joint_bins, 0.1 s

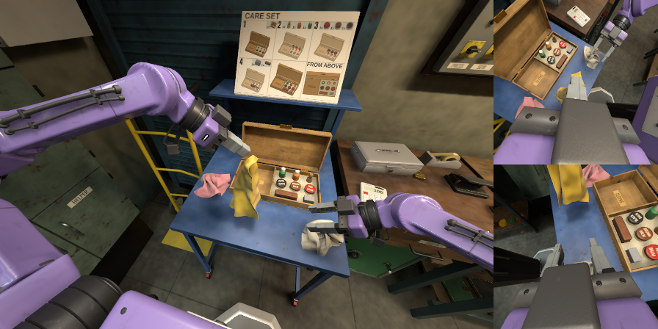R joints 113 72 64 128 -36 -49 -39, 411 -99 968, 5 79 -62, 100 -7 0, 51. L joints 153 64 57 121 -25 -66 0, 431 117 1157, 28 -65 -71, -92 -39 0, 0. Torso joints 691. Base. Camera 129 22 1411, 70 20 -69, 27 -96 0

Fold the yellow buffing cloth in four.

126 125 129 126 130 131 125 139 128 129 131 131 119 128 142 0 128 128 128 128
